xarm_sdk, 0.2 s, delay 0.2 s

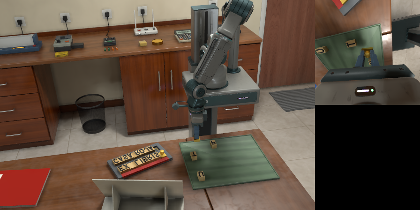R 412 -159 87, 0 1 -100, -99 11 0, 17. Base. Camera 1617 -417 928, -87 7 -49, 11 99 -5
arm.set_servo_cartesian([412.5, -159.0, 86.7, 179.9, 0.7, -96.6])
arm.set_gripper_position(130)
base.move(0.0, 0.0, 0.0)

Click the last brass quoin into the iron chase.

arm.set_servo_cartesian([399.0, -271.2, 86.5, 180.2, 0.4, -78.1])
arm.set_gripper_position(76)
